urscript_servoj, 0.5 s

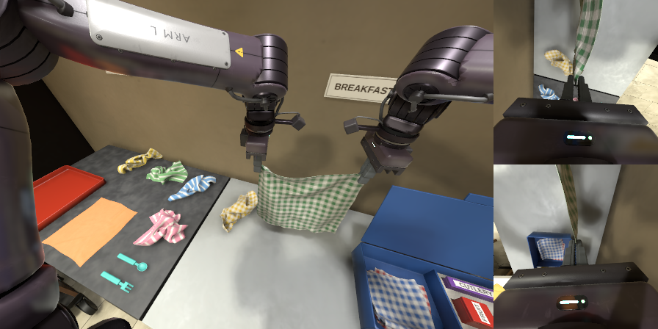R joints 144 33 -132 97 -75 39 51, 509 -220 374, 6 1 -100, 100 3 6, 2. L joints 144 12 -129 94 -61 47 80, 499 61 375, 6 0 -100, -100 -3 -6, 8. Torso joints 767. Base. Head 12 40. Camera 139 16 687, 75 16 -65, 21 -98 0
servoj([2.5139, 0.5767, -2.3087, 1.6882, -1.3135, 0.6807, 0.8961]) # right
rq_move(251) # right
servoj([2.5180, 0.2041, -2.2437, 1.6478, -1.0600, 0.8206, 1.3901]) # left
rq_move(236) # left
set_torso([0.767])
set_base([0.000, 0.000, 0.0000])
set_head([0.2109, 0.6994])

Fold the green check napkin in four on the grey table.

servoj([2.4148, 0.5190, -2.3156, 1.5445, -1.2283, 0.6032, 0.8738]) # right
rq_move(255) # right
servoj([2.4185, 0.1625, -2.2705, 1.5029, -1.0548, 0.7197, 1.3103]) # left
rq_move(245) # left
set_torso([0.768])
set_base([0.000, 0.000, 0.0002])
set_head([0.2119, 0.7018])
